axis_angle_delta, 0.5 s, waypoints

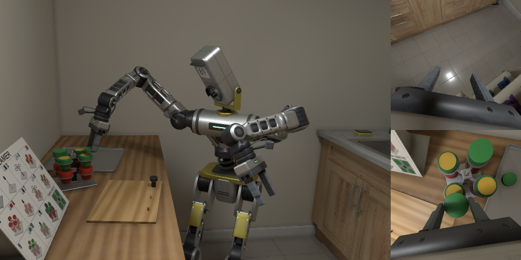R 402 -483 170, 28 -19 -94, -56 -83 0, 57. L 572 298 179, 11 58 -81, 98 -19 0, 72. Base. Camera 1516 439 607, -90 -36 -24, -38 92 4

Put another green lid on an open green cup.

right position: 1.7 -1.0 -0.4; gripper: 5.5
left position: 0.0 0.0 0.0; rotation: -0.95 -0.29 -0.06 0.6
base: 0.0 0.0 0.0
